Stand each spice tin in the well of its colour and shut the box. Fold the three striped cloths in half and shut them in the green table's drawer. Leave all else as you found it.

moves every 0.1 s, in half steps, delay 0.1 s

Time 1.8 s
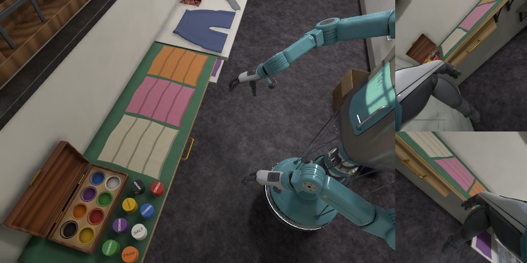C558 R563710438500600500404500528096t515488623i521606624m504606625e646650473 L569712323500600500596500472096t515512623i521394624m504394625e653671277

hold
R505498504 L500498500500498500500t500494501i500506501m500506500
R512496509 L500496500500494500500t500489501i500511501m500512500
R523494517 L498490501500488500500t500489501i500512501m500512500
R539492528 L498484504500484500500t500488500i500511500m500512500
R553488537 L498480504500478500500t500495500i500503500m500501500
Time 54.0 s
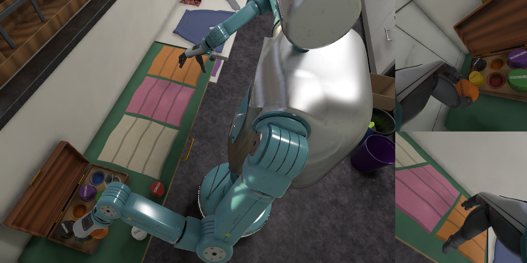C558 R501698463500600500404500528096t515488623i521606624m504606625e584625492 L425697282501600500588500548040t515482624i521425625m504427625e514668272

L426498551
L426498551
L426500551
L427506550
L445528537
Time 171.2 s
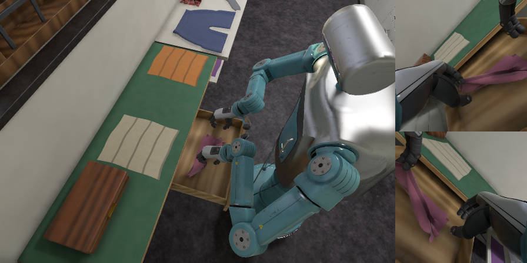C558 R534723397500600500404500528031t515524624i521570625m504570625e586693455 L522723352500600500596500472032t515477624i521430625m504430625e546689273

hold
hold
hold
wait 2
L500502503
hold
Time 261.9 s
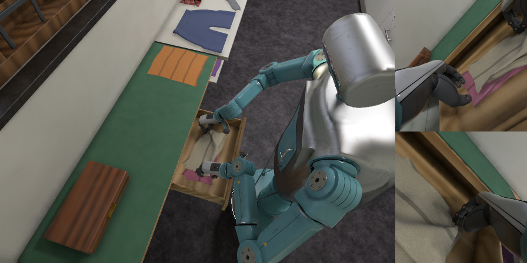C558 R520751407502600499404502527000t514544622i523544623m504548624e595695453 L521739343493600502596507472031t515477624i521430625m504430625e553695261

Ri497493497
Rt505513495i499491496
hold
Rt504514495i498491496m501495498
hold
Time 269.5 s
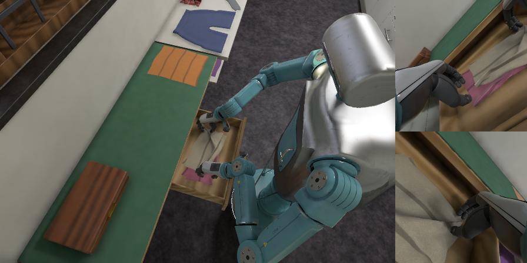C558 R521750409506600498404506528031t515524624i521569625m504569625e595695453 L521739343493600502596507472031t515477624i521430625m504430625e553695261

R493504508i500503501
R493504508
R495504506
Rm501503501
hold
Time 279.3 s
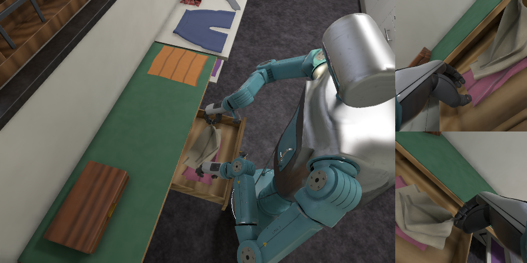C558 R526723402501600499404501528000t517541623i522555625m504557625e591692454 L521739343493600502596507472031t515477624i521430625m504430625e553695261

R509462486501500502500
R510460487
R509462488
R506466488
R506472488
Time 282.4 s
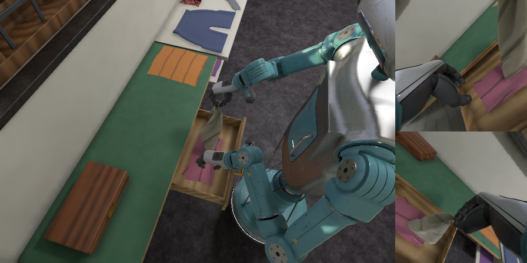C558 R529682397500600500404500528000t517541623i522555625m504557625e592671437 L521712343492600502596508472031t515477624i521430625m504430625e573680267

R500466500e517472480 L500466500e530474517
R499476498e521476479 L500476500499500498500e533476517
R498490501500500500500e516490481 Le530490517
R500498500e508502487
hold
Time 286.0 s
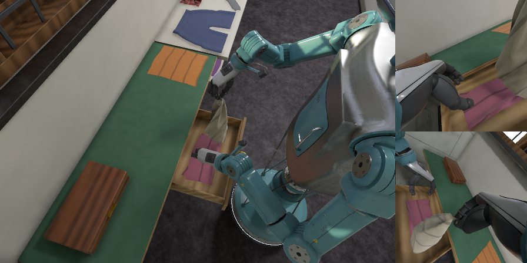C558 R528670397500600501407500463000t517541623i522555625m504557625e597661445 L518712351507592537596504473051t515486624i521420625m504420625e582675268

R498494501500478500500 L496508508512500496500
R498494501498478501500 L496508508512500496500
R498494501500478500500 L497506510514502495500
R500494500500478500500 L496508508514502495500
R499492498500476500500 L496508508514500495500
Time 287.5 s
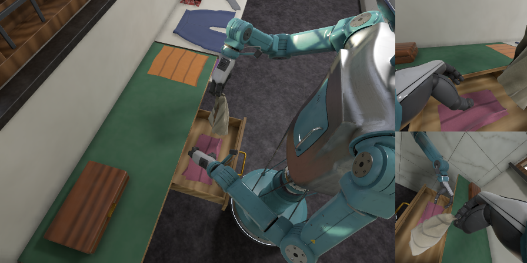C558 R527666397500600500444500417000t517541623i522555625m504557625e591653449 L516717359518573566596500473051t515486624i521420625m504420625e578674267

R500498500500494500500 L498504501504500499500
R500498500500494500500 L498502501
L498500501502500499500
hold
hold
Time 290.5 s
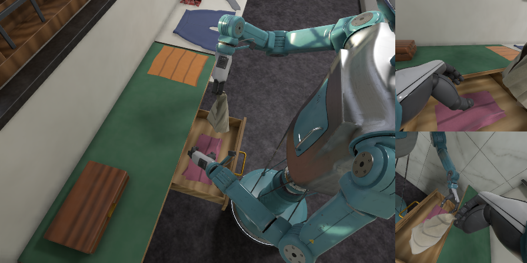C558 R527664397500600500468500405000t517541623i522555625m504557625e587650449 L516718360519571568596500473051t515486624i521420625m504420625e578674267

R499494498500472500500
R500492500500472500500
R500492500500472500500
R500494500500472500500
R500494500502472499500e482478499
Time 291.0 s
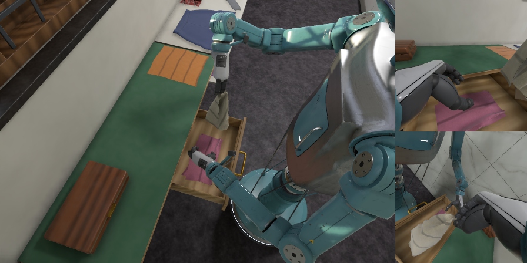C558 R527662397500600500494500400000t517541623i522555625m504557625e582646447 L516718360519571568596500473051t515486624i521420625m504420625e578674267

R498492501500474500500e481470504
R498492501500474500500e483472500
R500494500500472500500e484472499
R500494500500472500500e483470500
R498494501500472500500e482468503
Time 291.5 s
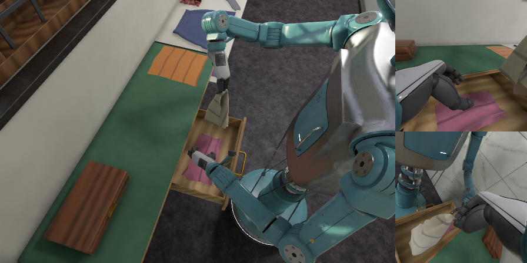C558 R527660397500600500522500402000t517541623i522555625m504557625e577638447 L516718360519571568596500473051t515486624i521420625m504420625e578674267

R500494500500474500500e484466502
R500494500500476500500e486468501
R500494500500478500500
R500496500500482500500e488480497
R500496500500486500500
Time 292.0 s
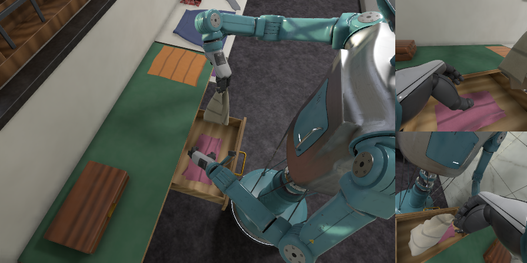C558 R527659397500600500543500410000t517541623i522555625m504557625e573631447 L516718360519571568596500473051t515486624i521420625m504420625e578674267

R500496500500490500500e493482500
R500498500500492500500e496482501
Re497486502
R500500500500498500500
hold
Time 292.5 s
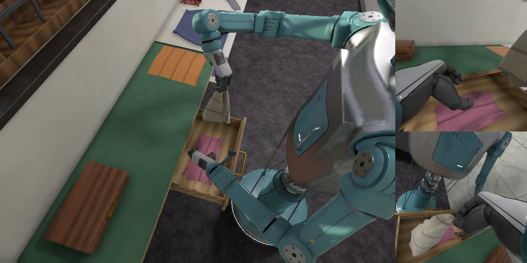C558 R527658397500600500548500412000t517541623i522555625m504557625e572627447 L516718360519571568596500473051t515486624i521420625m504420625e578674267

hold
hold
hold
hold
hold
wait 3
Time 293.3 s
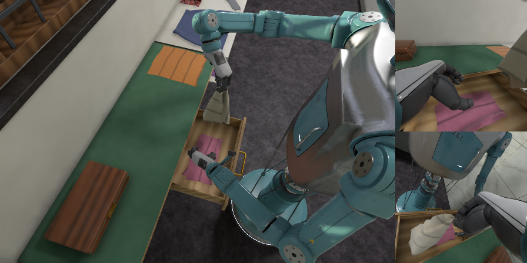C558 R526658397500600500548500412000t517541623i522555625m504557625e572627447 L516718360519571568596500473051t515486624i521420625m504420625e578674267

hold
hold
hold
hold
hold
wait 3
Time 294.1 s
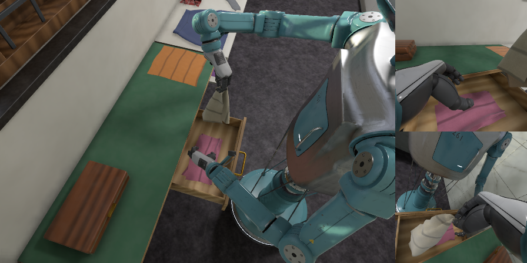C558 R526658397500600500548500412000t517541623i522555625m504557625e572627447 L516718360519571568596500473051t515486624i521420625m504420625e578674267

hold
R500500500500504500500
R500500500500508500500
R500500500500510500500
R500498500500514500500
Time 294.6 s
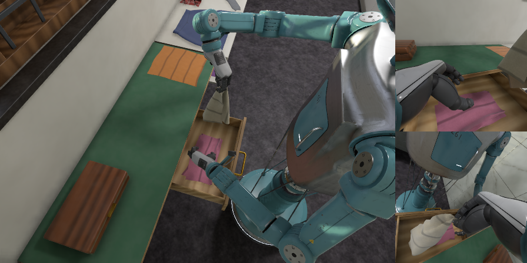C558 R526658397500600500545500411000t517541623i522555625m504557625e573628448 L516718360519571568596500473051t515486624i521420625m504420625e578674267

R500498500500518500500
R503500500500522500500
R503500500500526500500
R501498502500530500500
R500498500499530498500
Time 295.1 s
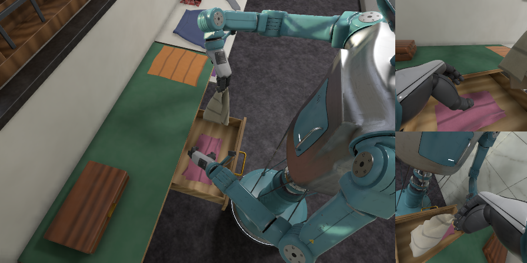C558 R527658397500600500529500404000t517541623i522555625m504557625e575629451 L516718360519571568596500473051t515486624i521420625m504420625e578674267

R500500500499530498500
R500500500500530500500
R500498500498532501500
R502498499498532501500
R502498499500530500500
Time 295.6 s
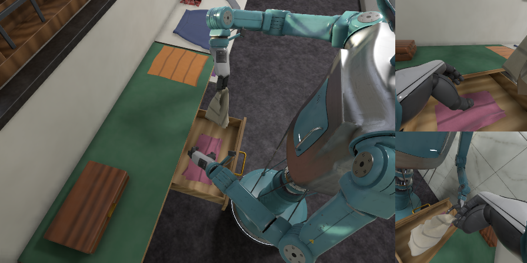C558 R527657397500600500497500400000t517541623i522555625m505557625e582632457 L516718360519571568596500473051t515486624i521420625m504420625e578674267

R500498500500530500500e517496520
R500498500500530500500
R501498502500530500500
R502500499500532500500
R500500500500532500500
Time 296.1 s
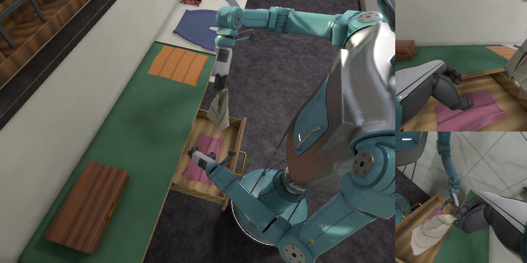C558 R527657397500600500469500405000t516541623i522555625m505557625e586631462 L516718360519571568596500473051t515486624i521420625m504420625e578674267

R500498500500530500500
R500498500498530501500
R502498499500530500500
R502498499500530500500
R500498500500532500500
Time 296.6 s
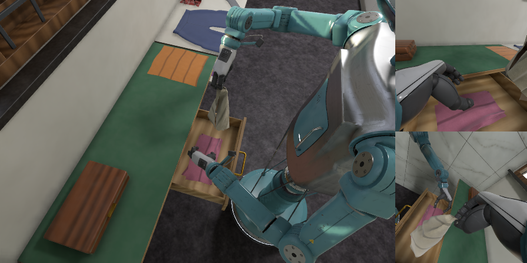C558 R527657397500600500445500416000t516541623i522555625m505557625e588632464 L516718360519571568596500473051t515486624i521420625m504420625e578674267

R501500502500532500500
R501500502500530500500
R502500499500530500500
R502498499500532500500
R502498499500530500500
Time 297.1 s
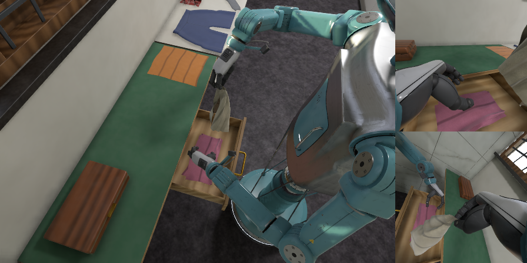C558 R527656397500600500424500435000t516541623i522555625m505557625e590632465 L516718360519571568596500473051t515486624i521420625m504420625e578674267

R500498500500530500500
R500498500501530502500
R502498499501530502500
R502498499500528500500
R500500500500526500500
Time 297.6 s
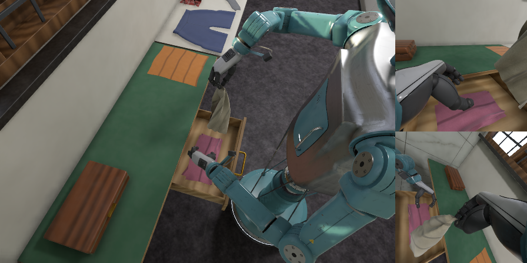C558 R528656397500600500407499462000t515541623i522555625m505557625e589633463 L516718360519571568596500473051t515486624i521420625m504420625e578674267

R500500500500522500500
R500498500500518500500
R500498500502516499500
R500500500502514499500
R500500500500510500500
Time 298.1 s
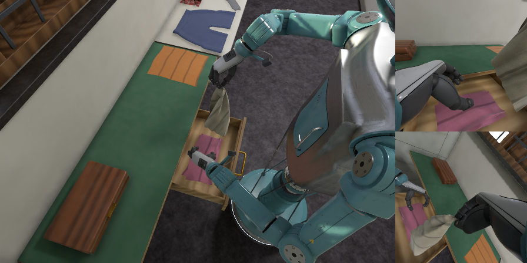C558 R528656397500600500402500479000t515541623i522555625m505557625e587634461 L516718360519571568596500473051t515486624i521420625m504420625e578674267

R500500500500506500500
R500500500500504500500
hold
hold
hold
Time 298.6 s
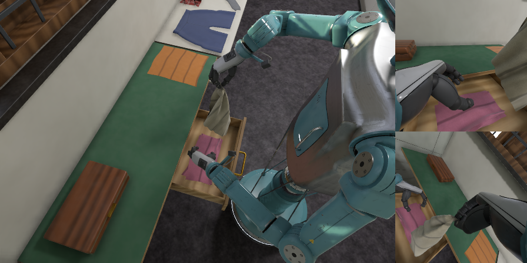C558 R528656397500600500401500485000t515541623i522555625m505557625e586634460 L516718360519571568596500473051t515486624i521420625m504420625e578674267

hold
hold
hold
hold
hold
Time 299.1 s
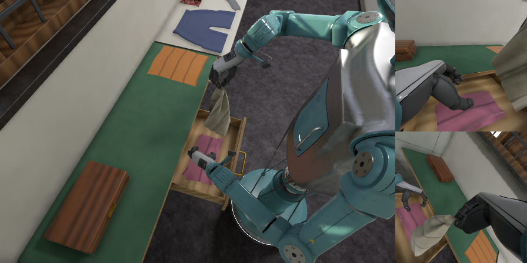C558 R528656397500600500401500485000t515541623i522555625m505557625e586634460 L516718360519571568596500473051t515486624i521420625m504420625e578674267

hold
hold
hold
hold
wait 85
L498498504502504499500t500502500i500499500m500498500
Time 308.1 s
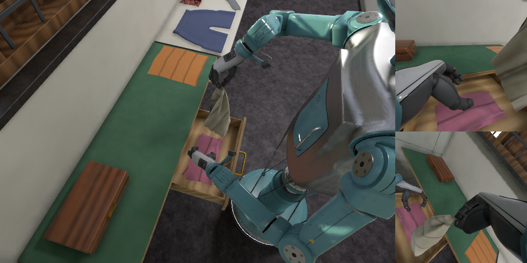C558 R528656397500600500401500485000t515541623i522555625m505557625e586634460 L516718360519571568596500473051t515486624i521420625m504420625e578674267

L495494506503508498500t500506500i500495500m500494500
L489486508505512496500t500505500
L483480510506518495500
L478474514510524493500
L476472515511526492500
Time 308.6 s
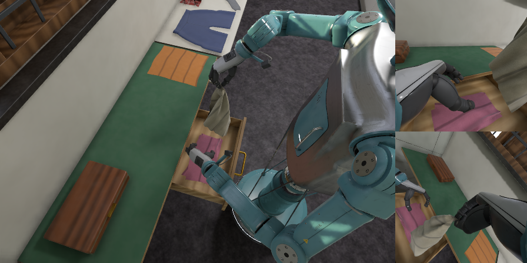C558 R528656397500600500401500485000t515541623i522555625m505557625e586634460 L513714362529567568592499462061t515491624i521415625m504414625e566668266

L475470517511526492500
L476468521511528492500
L476468521511528492500
L476468521513528490500
L477470520513528490500
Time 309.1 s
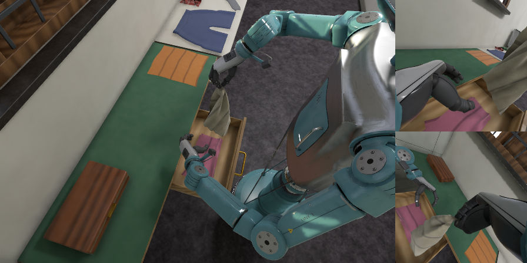C558 R528656397500600500401500485000t515541623i522555625m505557625e586634460 L508706367551557564580497439062t515491624i521415625m504414625e554664276

L477470520511528492500
L479474519511528492500
L483478520511528492500
L491480524510524493500
L499482528506518495500
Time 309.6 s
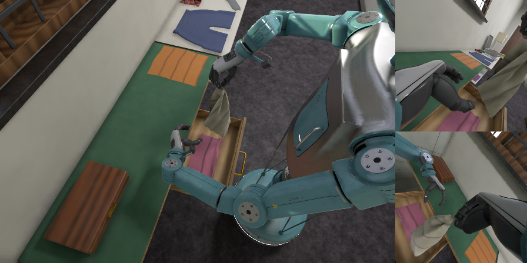C558 R528656397500600500401500485000t515541623i522555625m505557625e586634460 L503699371570546555563499422062t515491624i521415625m504414625e544657293

L514490532503510498500
L524496535
L522502526
L515502514
R500500500 L509502506500500500500
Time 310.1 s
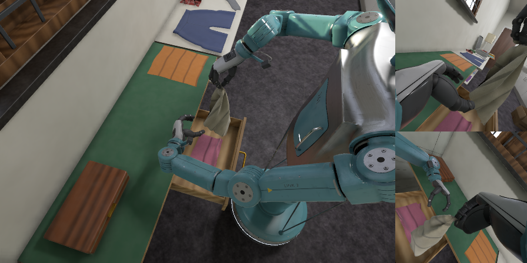C558 R528656397500600500401500484000t515541623i522555625m505557625e586634460 L508696379575542550556500417062t515491624i521415625m504414625e542655301

hold
hold
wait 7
L501500502t500495500i500505500m500504500
L502502503t500494500i500506500m500505500
L508504507t500494500i500506500m500505500
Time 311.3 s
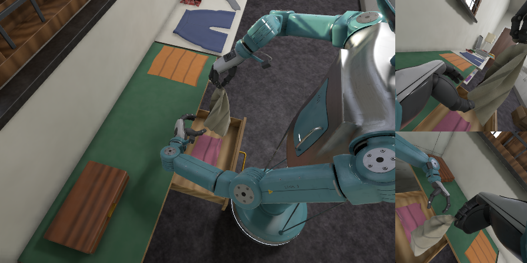C558 R528656397500600500401500485000t515541623i522555625m505557625e586634460 L508696380575542550556500417055t515488624i521419625m504417625e543656301

L513506510t500496500m500505500
L517506512m500501500
L517506512t500492499i500506500m500502500
L517508512t500498500i500501500m500501500
L518508514t500493499i500505500m500504500
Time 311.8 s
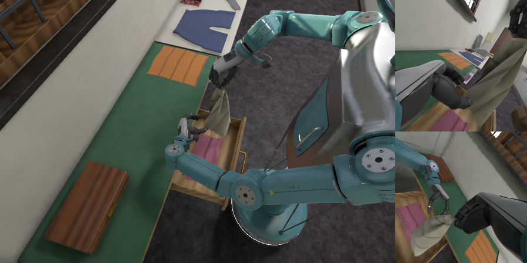C558 R528656397500600500401500485000t515541623i522555625m505557625e586634460 L513698383575542550556500417042t515481624i521425625m504421625e545658301

L519506516t500504500i500497500m500501500
L518506514e505506494
L517508512
L513506510
L510504507
